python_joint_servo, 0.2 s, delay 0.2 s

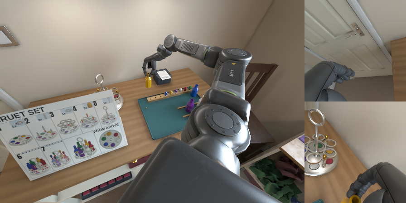R joints 92 89 -95 76 122 -57 -22, 428 -557 190, -3 32 -95, 100 8 -1, 12, tips 15 32 124, 23 56 125, 6 61 125, -10 43 55, -22 42 51. L joints 97 29 -46 78 56 -108 33, 567 210 458, 0 0 -100, -100 0 0, 96, tips 15 12 123, 21 -106 124, 4 -106 125, -13 -107 122, -28 -104 102. Torso joints 314. Base. Head -54 46. Camera 52 -68 605, 39 -56 -73, -81 -59 2
right.servo_j([1.613, 1.559, -1.659, 1.325, 2.124, -0.999, -0.379])
right.gripper.move(0.012)
right.move_thumb(0.015, 0.032, 0.124)
right.move_index(0.023, 0.056, 0.125)
right.move_middle(0.006, 0.061, 0.125)
right.move_ring(-0.010, 0.043, 0.055)
right.move_little(-0.022, 0.042, 0.051)
left.servo_j([1.689, 0.507, -0.795, 1.364, 0.976, -1.888, 0.569])
left.gripper.move(0.096)
left.move_thumb(0.015, 0.012, 0.123)
left.move_index(0.021, -0.106, 0.124)
left.move_middle(0.004, -0.106, 0.125)
left.move_ring(-0.013, -0.107, 0.122)
left.move_little(-0.028, -0.104, 0.102)
torso.move(0.314)
base.move(0.000, 0.000, 0.000)
head.move(-0.943, 0.807)

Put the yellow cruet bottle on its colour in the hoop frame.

right.servo_j([1.618, 1.300, -1.659, 1.175, 2.091, -0.963, -0.299])
right.gripper.move(0.000)
right.move_thumb(0.016, 0.043, 0.121)
right.move_index(0.022, 0.050, 0.123)
right.move_middle(0.006, 0.056, 0.123)
right.move_ring(-0.010, 0.044, 0.055)
right.move_little(-0.021, 0.041, 0.051)
left.servo_j([1.692, 0.506, -0.795, 1.362, 0.977, -1.890, 0.568])
torso.move(0.313)
